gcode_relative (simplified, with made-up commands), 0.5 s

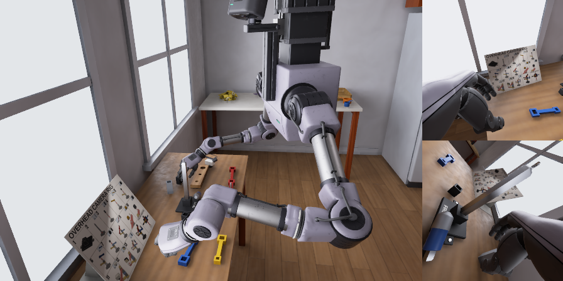R 449 -379 109, 41 -10 -91, 70 68 24, 50, tips 15 14 124, 23 79 125, 5 80 125, -11 40 66, -27 38 59. L 460 351 298, -8 -46 -88, -98 18 0, 45, tips 15 -17 125, 23 -77 125, 5 -77 125, -11 -40 66, -27 -38 60. Base. Camera 393 1040 897, -6 -92 -38, -100 8 -5

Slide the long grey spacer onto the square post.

T1 G91 G1 X51.0 Y-32.2 Z-6.3 A12.4 B13.3 C-8.9 S50.1
